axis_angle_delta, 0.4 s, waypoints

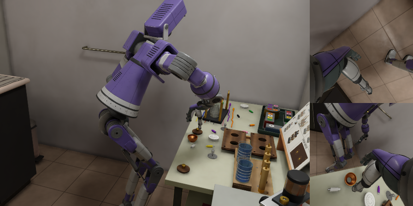R 204 -319 869, 0 0 -100, -11 99 0, 79, tips 15 -1 125, 23 94 126, 7 94 126, -10 40 66. L 17 365 485, -53 -61 -59, -30 -52 80, 96, tips 15 12 123, 21 -106 124, 4 -106 125, -13 -107 122. Base. Camera -553 -1482 1512, 38 85 -37, 92 -39 5

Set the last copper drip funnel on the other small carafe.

right position: -0.1 -0.1 -4.3; rotation: -0.63 0.13 0.76 0.6; gripper: 7.9; thumb: 0.0 0.0 0.0; index: 0.0 0.0 0.0; middle: 0.0 0.0 0.0; ring: 0.0 0.1 -0.1
left position: 0.0 0.0 0.0
